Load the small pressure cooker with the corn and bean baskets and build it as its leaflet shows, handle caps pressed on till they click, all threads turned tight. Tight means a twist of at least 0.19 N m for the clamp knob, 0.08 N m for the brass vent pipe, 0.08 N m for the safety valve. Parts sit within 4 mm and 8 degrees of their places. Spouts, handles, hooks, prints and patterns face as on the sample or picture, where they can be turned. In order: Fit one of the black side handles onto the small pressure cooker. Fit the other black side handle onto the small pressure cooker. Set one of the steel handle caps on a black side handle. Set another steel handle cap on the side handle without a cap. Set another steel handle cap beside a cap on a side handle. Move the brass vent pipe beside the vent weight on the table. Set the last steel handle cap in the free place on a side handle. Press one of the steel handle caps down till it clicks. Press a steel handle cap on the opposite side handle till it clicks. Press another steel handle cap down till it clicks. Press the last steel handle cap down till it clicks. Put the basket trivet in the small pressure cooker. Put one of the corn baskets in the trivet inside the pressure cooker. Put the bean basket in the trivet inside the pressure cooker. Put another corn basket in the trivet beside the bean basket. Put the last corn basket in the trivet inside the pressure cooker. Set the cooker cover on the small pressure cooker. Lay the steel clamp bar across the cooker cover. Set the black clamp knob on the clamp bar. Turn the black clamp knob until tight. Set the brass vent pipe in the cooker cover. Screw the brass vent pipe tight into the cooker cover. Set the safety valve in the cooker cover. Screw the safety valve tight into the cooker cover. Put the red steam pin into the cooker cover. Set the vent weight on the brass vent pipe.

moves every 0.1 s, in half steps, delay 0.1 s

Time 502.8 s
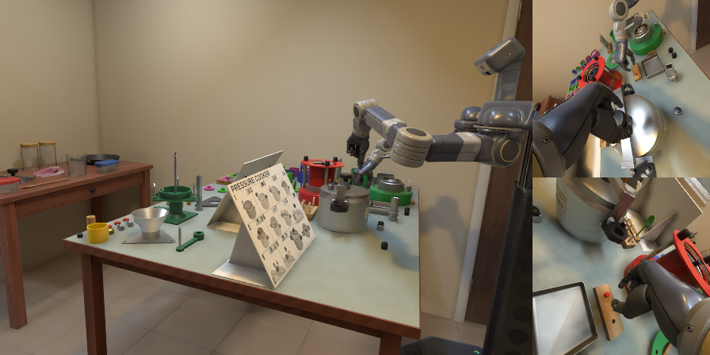C512 R618601667500600500407500463012t515528624i516566625m506543573r490540565l479539559e718551689 L595557595499600500489500401026t515481624i515425626m507456575r490459566l479461560e600527497

R497526497t500497501i499503501r500500501 L575506497501464499500e509464480
R501514499 L567512497500464497500e506466492
L559520499500464497500e503468500
R501500499500500500500t500499500 L548530498500464500500e501468510
R501498499 L540538498500464500500e498472518
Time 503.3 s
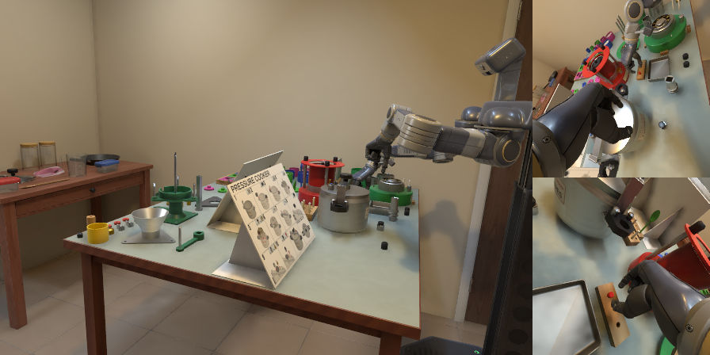C512 R617606667500600500407500463015t515526625i515568626m506543574r490540566l478539559e717554688 L613561595500600500524500403026t515481624i515425626m507456575r490459566l479461560e603518493

L531546498501464499500
L521554499501464499500
L513562499500464500500
L507570499500464500500
L504574499500464500500e483536546
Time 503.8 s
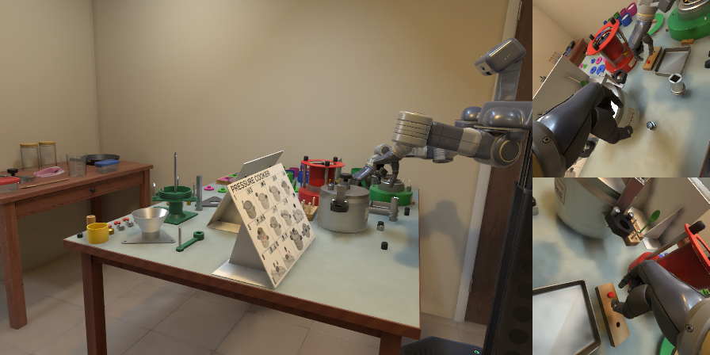C512 R617606667500600500407500463015t515526624i515568626m506543574r490540566l478539559e717554688 L619576595500600500555500416026t515481624i515425626m507456575r490459566l479461560e601515500

L501574499500462500500e486538552
L500574497500462500500e490546554
L500576497500464500500e492554549
L501574499500464500500e497558549
L501570499501466501500e502558545
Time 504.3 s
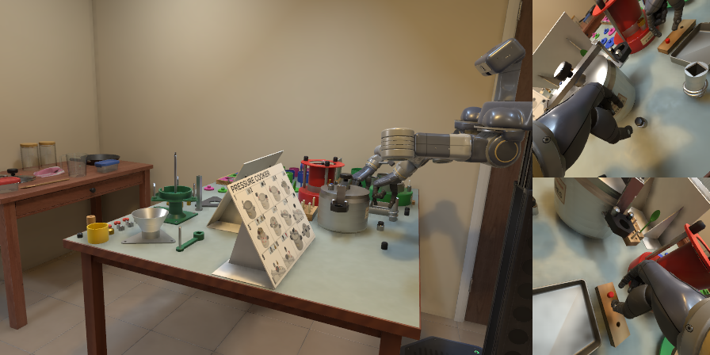C512 R617606667500600500407500463015t515526624i515568626m506543574r490540566l478539559e717555688 L619598595500600500580500440026t515481624i515425626m507456575r490459566l479461560e597528514

L501554499501478501500
L501536499
L500516497500498500500
R500498497
hold
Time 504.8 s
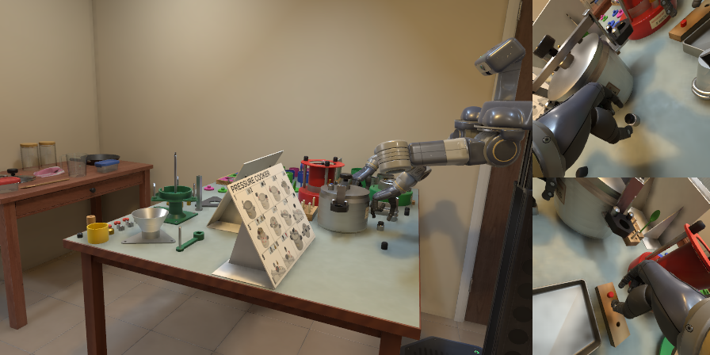C512 R617606667500600500407500463015t515526624i515568626m506543574r490540566l478539559e717554688 L619608595500600500588500452026t515481624i515425626m507456575r490459566l479461560e598538521

hold
R502506496
R500514494
R499524493
R499532493
R502528496
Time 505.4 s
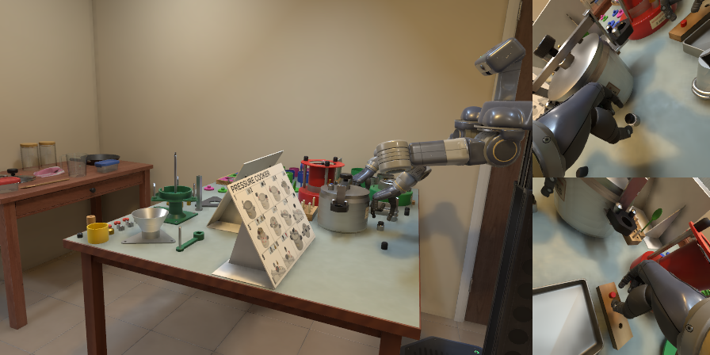C512 R616609666500600499407500463015t515526624i515568626m506543574r490540566l478539559e717556687 L619608595500600500588500452026t515481624i515425626m507456575r490459566l479461560e598538521

R503518497
R501508499
hold
hold
Rt500504500i500495500
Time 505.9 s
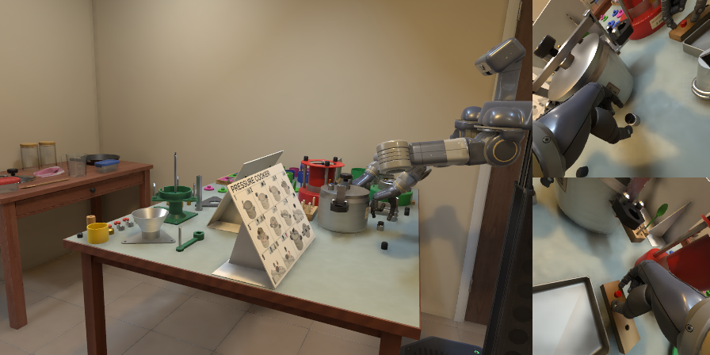C512 R616614666500600500407500463015t515525624i515568626m506543574r490540566l478539559e717559686 L619608595500600500588500452026t515481624i515425626m507456575r490459566l479461560e598538521

Rt500505500
Rt500505500i500494500
Rt500504500i501493500
Rt500504500i501493500
Rt500504500i501493499
Rt500504500i501492499
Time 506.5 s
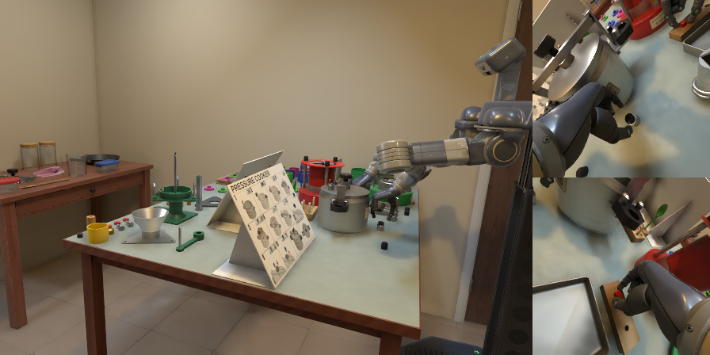C512 R616614666499600500407499463006t515532624i516562626m506543574r490540566l478539559e717559686 L619608595500600500588500452026t515481624i515425626m507456575r490459566l479461560e598538521

Rt500501500i500496499
Rt500505498i501493498r500500499
Rt501510497i502490497m500500497r500500497l501500497
Rt501512496i502488496
Rm500500497r500500497
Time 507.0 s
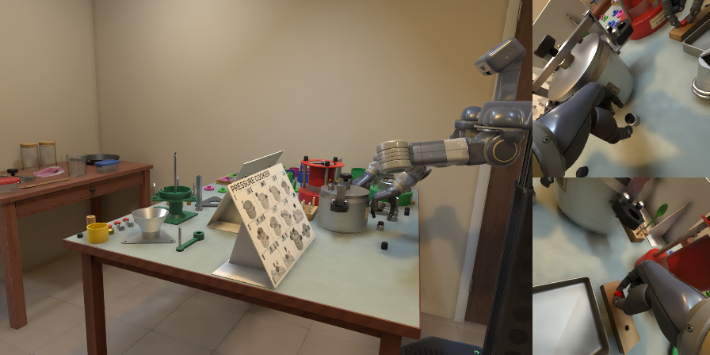C512 R616614666500600500407499463003t515533624i516558626m506543573r490540565l479539559e717559686 L619608595500600500588500452026t515481624i515425626m507456575r490459566l479461560e598538521

Rt501512497i502487496m500500497r500500497l501501497
Rm500500497
Rm500500497r500500497
R503498497t501512496m500500497r500500497l500500498
R503488497
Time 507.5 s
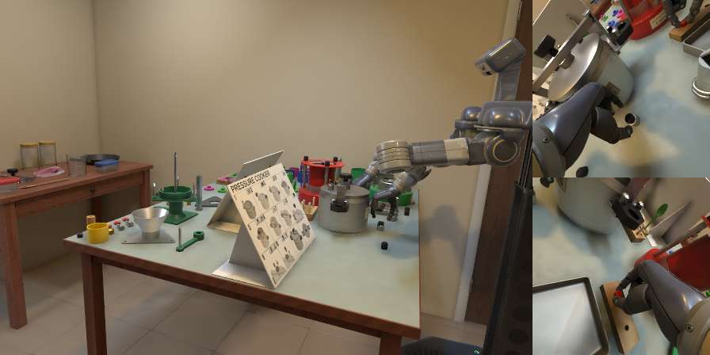C512 R616614666500600500407499463002t515534625i516557626m506544568r490540561l479540555e717559686 L619608595500600500588500452026t515481624i515425626m507456575r490459566l479461560e598538521

R501472499t501510497i501490496m500500497r500501497l500500498e496480510
R500444497500496500500t501506498i500493497m500500497l500501498
R500418497500494500500i500494498m500501498r499502499l500501499
R502402496500492500500m500501500r499501501l500501501
R502396496500490500500i501495498m500500502e485446517
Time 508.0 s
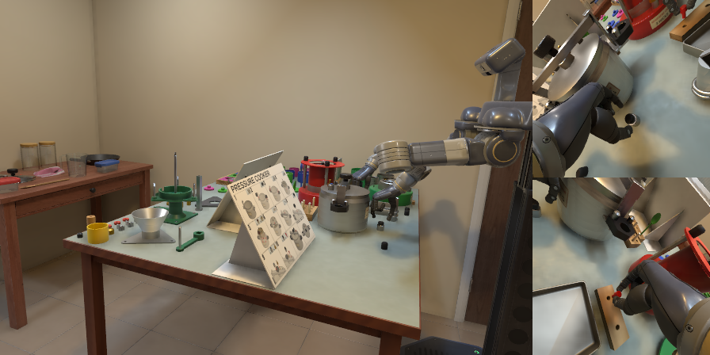C512 R616602666500600500408500461003t515533624i516557626m506544564r490541557l479541552e716553688 L619608595500600500588500452026t515481624i515425626m507456575r490459566l479461560e598538521

R497396494500488500500i501493498e480442517
R495396491500488500500t501508498i501492497m500500501e474448514
R485402478500486500500t501509498i501491497m500500499e464450512
R471412461500486500500t502510498i502490497m500501498r500501499l500500499e445448509
R456430445501486499500t501509498i501491498m500501498r500501498l500500498
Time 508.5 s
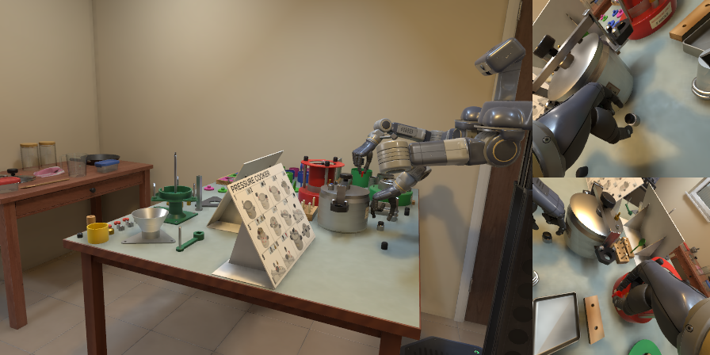C512 R615574664500600500413500451003t515533624i516558626m506544566r490542558l478541553e711538692 L619608595500600500588500452026t515481624i515425626m507456575r490459566l479461560e598538521

R444450432500488500500t501506498i501494498m500500499r500501499l500500499
R435468424500488500500m500499501l501500501
R435478421500488500500m500499502r500499502e408472482
R435480421500490500500
R435480421499490501500
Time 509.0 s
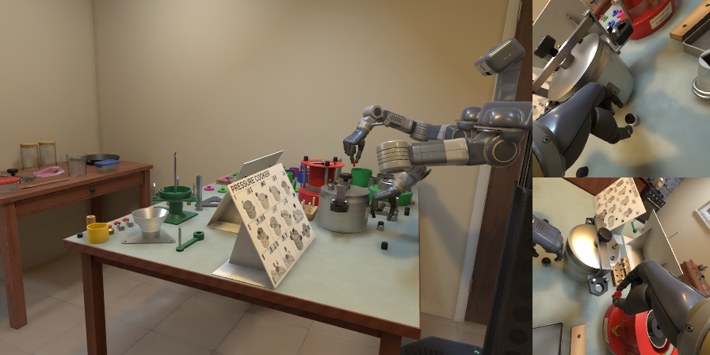C512 R599561646501600500420501440003t515533624i516558626m506544565r490543558l479541553e688528690 L619608595500600500588500452026t515481624i515425626m507456575r490459566l479461560e598538521

R437482422499490501500m500500501
R439488428501490501500l500499501e420482457
R445504434501488501500t501507498i501493498e433494459
R453524440499488501500t501509498i501492498m500500499r500500499l500500499e439514459
R468550458499488501500t501510497i501491497m500501498r500501498e460526472
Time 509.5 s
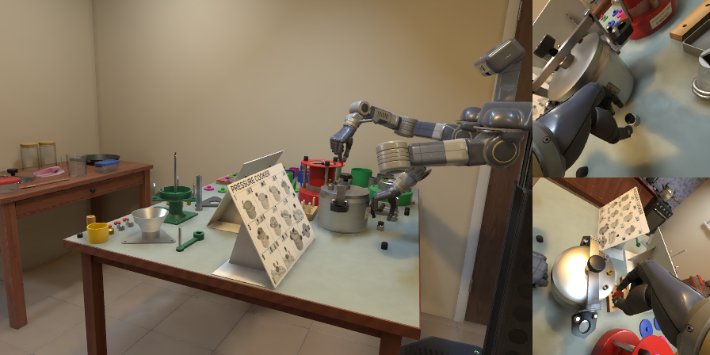C512 R581558625501600500426501432003t515533624i516558626m507544567r490542559l478540554e665525680 L619608595500600500588500452026t515481624i515425626m507456575r490459566l479461560e598538521

R485566478501490501500i502489497
R496554493501494501500i501490497m500501498r500501498l500501498
R500534497t501505499i501494498m500500499r500500499l500501499
R503516500m500499500r500500501l501500501
Rm500499502r500499502
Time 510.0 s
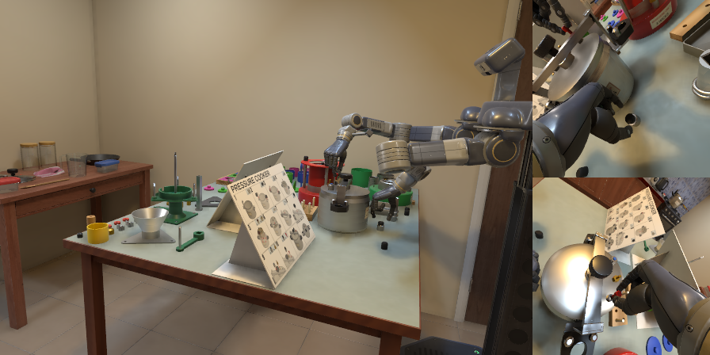C512 R576572619500600500432500427003t515534624i516558626m507545564r490543557l478542551e659532675 L619608595500600500588500452026t515481624i515425626m507456575r490459566l479461560e598538521

hold
hold
R503502500497500506500
R504504502496500510500
R504508502498500507500
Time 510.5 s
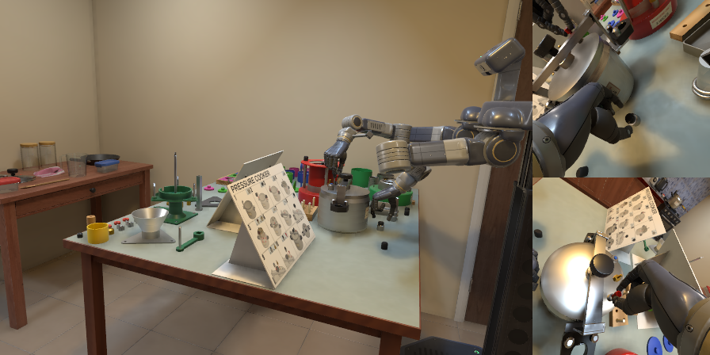C512 R576573619499600499432499427003t516533624i516558626m507544566r490542559l479541553e660533676 L619608595500600500588500452026t515481624i515425626m507456575r490459566l479461560e598538521

R503512500
R501514499
R501512499
hold
hold
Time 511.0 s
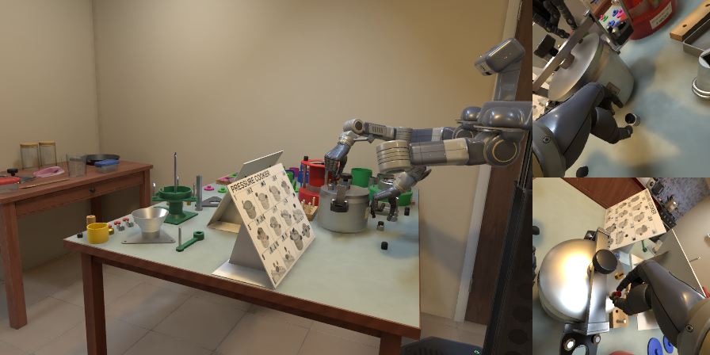C512 R576576620496600499432496427003t516533624i516558626m507544566r490542559l479541553e662536677 L619608595500600500588500452026t515481624i515425626m507456575r490459566l479461560e598538521

hold
Rt500503499i500497499
Rt500501500i500499500
Rt500498500i500501500
Rt500497500i500503500
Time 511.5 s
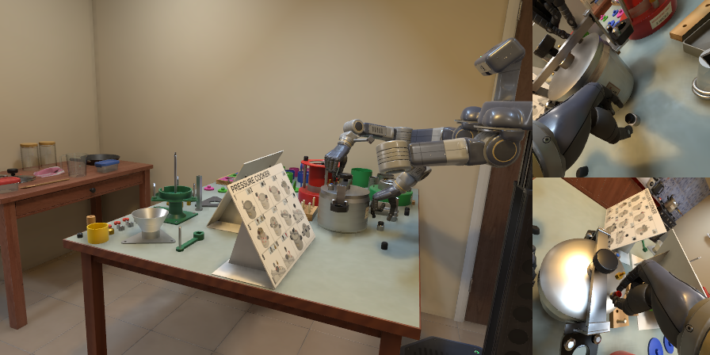C512 R576576620496600499432496427004t515533624i516558626m507544566r490542559l479541553e662536677 L619608595500600500588500452026t515481624i515425626m507456575r490459566l479461560e598538521

Rt500496500i499504500
Rt500496500
Rt500499500i499504500m500500502r500500502l500499502
Rm500498504r500498503
Rm500499504r500497504
